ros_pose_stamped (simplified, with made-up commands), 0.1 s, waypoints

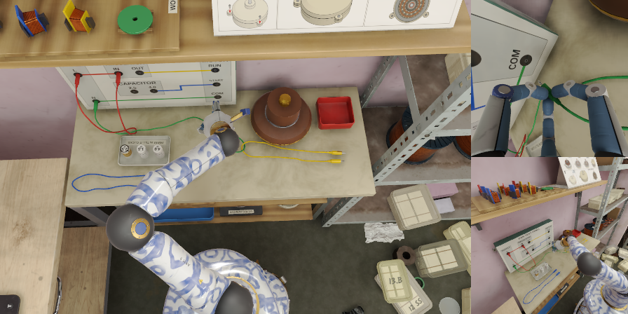R 617 -18 47, 67 8 -74, -74 11 -66, 9, tips 0 -11 130, 12 6 132, -13 5 132. Base. Camera 55 -16 1129, 36 -4 -93, -13 -99 -1
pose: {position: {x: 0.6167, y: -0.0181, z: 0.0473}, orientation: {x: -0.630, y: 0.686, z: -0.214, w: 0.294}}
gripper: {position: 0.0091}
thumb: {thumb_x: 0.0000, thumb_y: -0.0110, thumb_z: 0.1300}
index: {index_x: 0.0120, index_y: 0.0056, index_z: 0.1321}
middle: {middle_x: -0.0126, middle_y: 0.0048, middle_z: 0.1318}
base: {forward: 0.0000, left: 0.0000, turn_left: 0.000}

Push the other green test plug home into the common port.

pose: {position: {x: 0.6081, y: -0.0218, z: 0.0601}, orientation: {x: -0.578, y: 0.703, z: -0.228, w: 0.345}}
gripper: {position: 0.0000}
thumb: {thumb_x: 0.0000, thumb_y: -0.0085, thumb_z: 0.1293}
index: {index_x: 0.0030, index_y: 0.0016, index_z: 0.1261}
middle: {middle_x: -0.0036, middle_y: 0.0018, middle_z: 0.1268}
base: {forward: 0.0000, left: 0.0001, turn_left: 0.000}
